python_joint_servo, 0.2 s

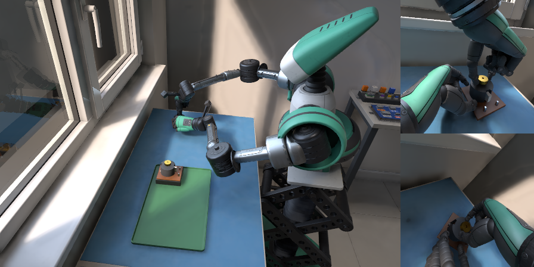R joints 89 32 -90 78 47 -95 107, 623 -216 58, 1 -1 -100, 51 -86 1, 16, tips 16 25 124, 15 68 125, 7 45 62, -10 43 56, -22 41 51. L joints 69 4 -90 74 -6 -54 133, 604 -180 25, 40 -60 -69, -91 -33 -25, 24, tips 17 -20 124, 15 -74 126, 6 -44 74, -10 -40 66, -21 -39 60. Torso joints 221. Base. Camera 195 963 835, 21 -79 -58, -96 -29 4
right.servo_j([1.557, 0.556, -1.573, 1.369, 0.821, -1.650, 1.863])
right.gripper.move(0.016)
right.move_thumb(0.016, 0.025, 0.124)
right.move_index(0.015, 0.068, 0.125)
right.move_middle(0.007, 0.045, 0.062)
right.move_ring(-0.010, 0.043, 0.056)
right.move_little(-0.022, 0.041, 0.051)
left.servo_j([1.206, 0.069, -1.567, 1.292, -0.102, -0.935, 2.314])
left.gripper.move(0.024)
left.move_thumb(0.017, -0.020, 0.124)
left.move_index(0.015, -0.074, 0.126)
left.move_middle(0.006, -0.044, 0.074)
left.move_ring(-0.010, -0.040, 0.066)
left.move_little(-0.021, -0.039, 0.060)
torso.move(0.221)
base.move(0.000, 0.000, 0.000)

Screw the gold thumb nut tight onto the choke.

right.servo_j([1.573, 0.733, -1.607, 1.555, 0.804, -1.349, 1.494])
right.move_thumb(0.016, 0.026, 0.124)
right.move_ring(-0.011, 0.043, 0.055)
right.move_little(-0.021, 0.041, 0.051)
left.servo_j([1.196, 0.052, -1.580, 1.260, -0.119, -0.930, 2.320])
left.gripper.move(0.038)
left.move_thumb(0.002, -0.006, 0.122)
left.move_ring(-0.010, -0.040, 0.065)
